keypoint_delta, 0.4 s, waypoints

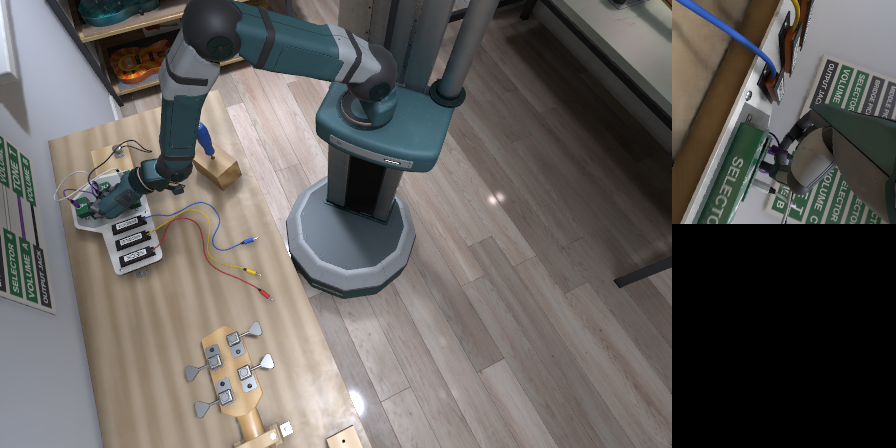R -556 841 450, -86 42 31, -37 -7 -93, 1, tips 18 33 107, 19 53 109, 7 45 63. Base. Camera 1712, 3 90 43, 100 -3 0

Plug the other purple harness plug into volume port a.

R500512502498500496502500504t501517489i505479483m500499500
